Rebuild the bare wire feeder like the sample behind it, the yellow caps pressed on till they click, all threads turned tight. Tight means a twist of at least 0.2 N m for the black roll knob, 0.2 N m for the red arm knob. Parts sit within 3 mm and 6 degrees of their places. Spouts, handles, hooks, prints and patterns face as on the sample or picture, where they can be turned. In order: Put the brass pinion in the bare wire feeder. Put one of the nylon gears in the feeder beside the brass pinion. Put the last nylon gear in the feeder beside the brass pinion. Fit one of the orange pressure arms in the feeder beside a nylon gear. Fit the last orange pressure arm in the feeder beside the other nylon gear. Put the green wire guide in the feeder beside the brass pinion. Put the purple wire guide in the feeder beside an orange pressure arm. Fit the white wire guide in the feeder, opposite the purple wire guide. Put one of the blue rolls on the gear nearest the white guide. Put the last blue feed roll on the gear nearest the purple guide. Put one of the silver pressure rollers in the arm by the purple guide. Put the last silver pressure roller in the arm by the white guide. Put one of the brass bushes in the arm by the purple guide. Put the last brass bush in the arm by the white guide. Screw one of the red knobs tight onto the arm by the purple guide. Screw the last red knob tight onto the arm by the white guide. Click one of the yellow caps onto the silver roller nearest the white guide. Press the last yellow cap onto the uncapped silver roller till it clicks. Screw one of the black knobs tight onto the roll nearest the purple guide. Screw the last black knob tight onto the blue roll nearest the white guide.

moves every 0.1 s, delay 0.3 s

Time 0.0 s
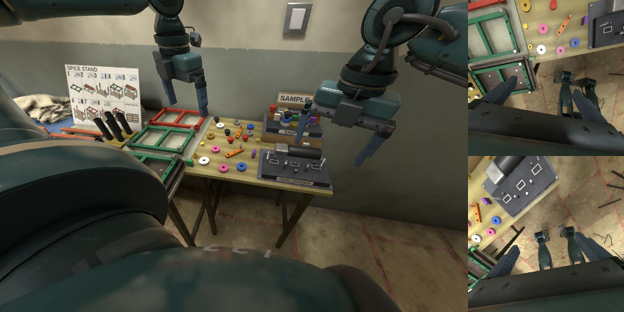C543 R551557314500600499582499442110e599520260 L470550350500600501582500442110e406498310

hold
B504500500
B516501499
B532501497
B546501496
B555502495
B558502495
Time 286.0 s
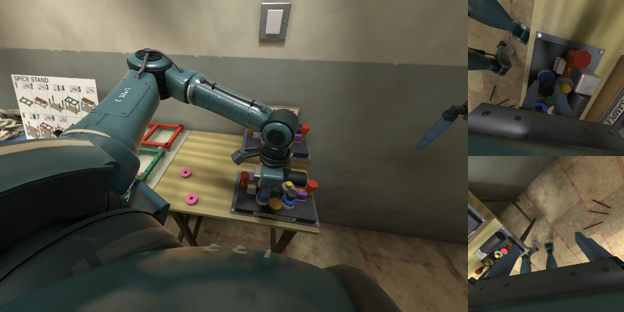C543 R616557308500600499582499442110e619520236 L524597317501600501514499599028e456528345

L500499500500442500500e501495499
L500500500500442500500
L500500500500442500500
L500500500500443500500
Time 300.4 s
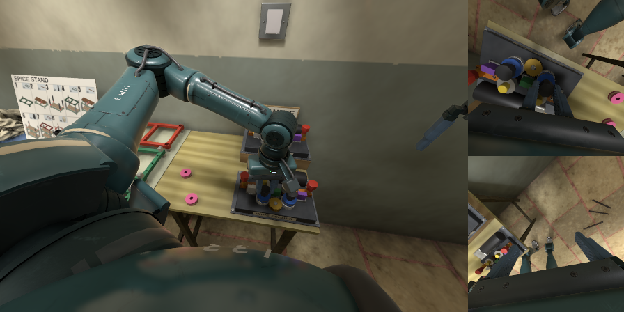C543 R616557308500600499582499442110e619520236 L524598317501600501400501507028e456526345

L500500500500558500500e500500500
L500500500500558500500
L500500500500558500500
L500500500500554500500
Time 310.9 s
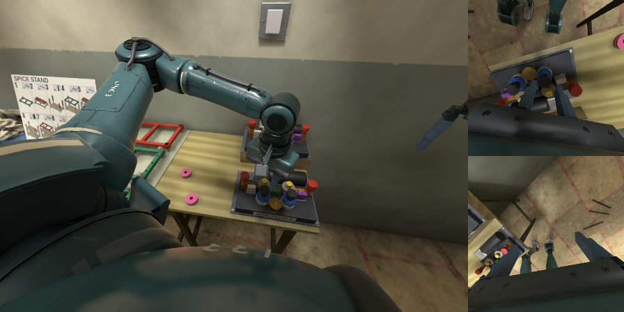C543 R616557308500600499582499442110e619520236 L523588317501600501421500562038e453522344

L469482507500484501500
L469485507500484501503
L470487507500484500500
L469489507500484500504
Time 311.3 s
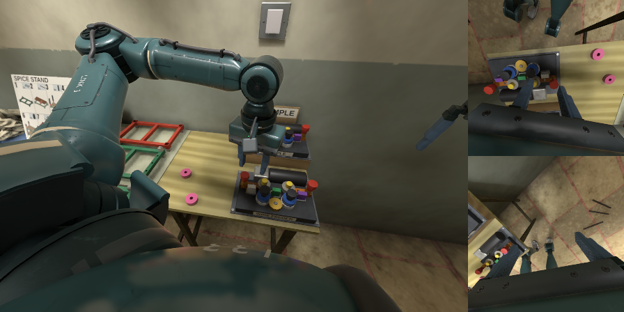C543 R616557308500600499582499442110e619520236 L512575320501600501410501544047e439518340

L470491507500484501500e468504486
L472493507500485501500
L475494506500486500500
L477495505500488500504
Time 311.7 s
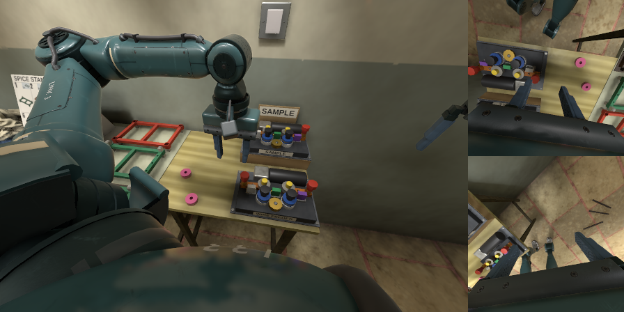C543 R616557308500600499582499442110e619520236 L498569323501600501402501522054e424520335

L482496504500491500500
L486498503500493501500
L490499503500494501500
L492499502500496500500
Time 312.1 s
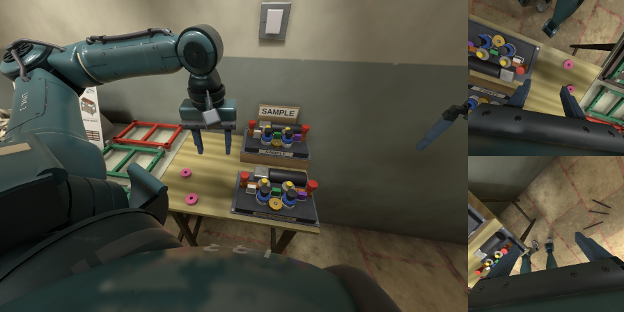C543 R616557308500600499582499442110e619520236 L488566325501600501400501502058e413523330

L493498502500496500500
L493499501500497500500
L496500501500498500500
hold
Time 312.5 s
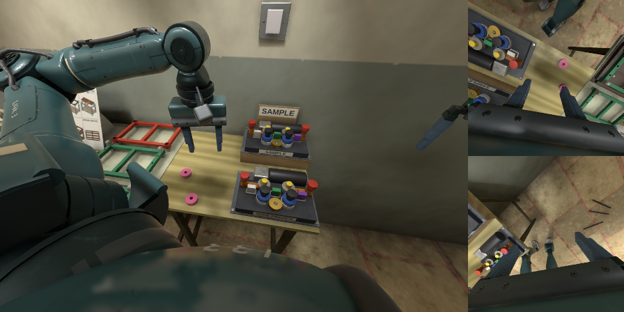C543 R616557308500600499582499442110e619520236 L483566326501600501400501493058e409526327

hold
hold
L500500500
hold
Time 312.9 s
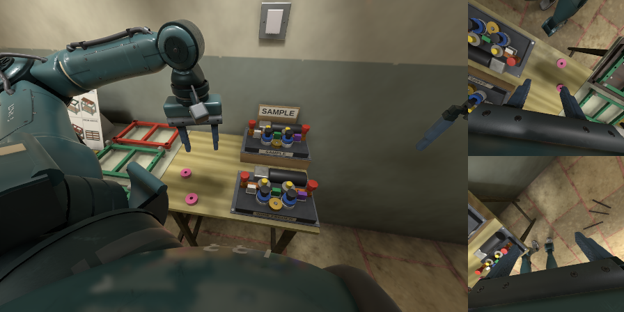C543 R616557308500600499582499442110e619520236 L481565327501600502401501490058e407527326

hold
hold
hold
hold
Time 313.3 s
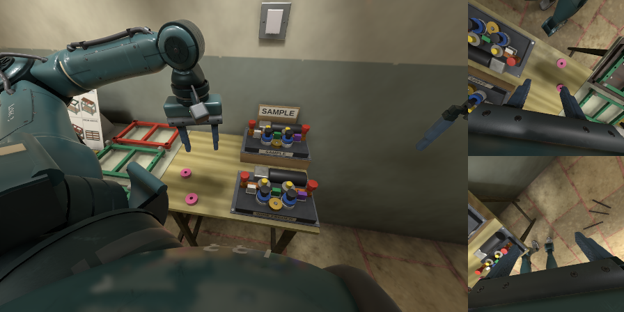C543 R616557308500600499582499442110e619520236 L481565327501600502401501490058e407527326

hold
hold
hold
hold
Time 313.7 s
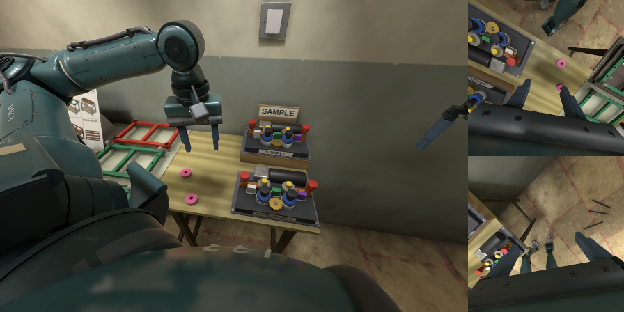C543 R616557308500600499582499442110e619520236 L481565327501600502401501490058e407527326

done
